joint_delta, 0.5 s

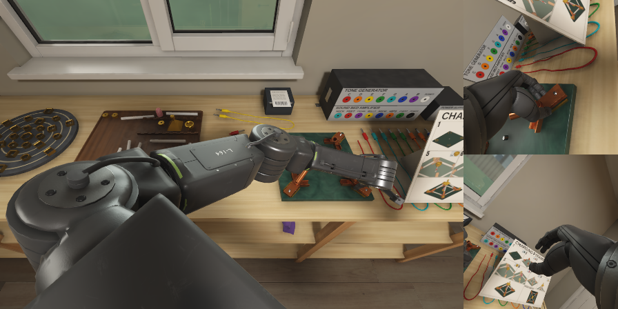R joints 86 92 -81 127 63 -19 30, 511 -290 371, 58 27 -76, 69 32 64, 28, tips 13 19 105, 20 59 105, 5 60 105, -8 34 55, -18 33 50. L joints 67 -4 -93 47 36 -56 65, 636 -60 36, 1 7 -100, -100 7 -1, 22, tips 13 -21 104, 20 -56 106, 5 -56 105, -9 -36 47, -18 -35 43. Torso joints 741. Base. Head 40 52. Camera 112 46 624, 47 40 -79, 64 -77 0

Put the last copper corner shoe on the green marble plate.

R500499500500499500501500t500500500i500499500r500500499l500500500 L508521501533501485495506t500503500i500496500m500497500r500500500l500500500 B500500500 E500500
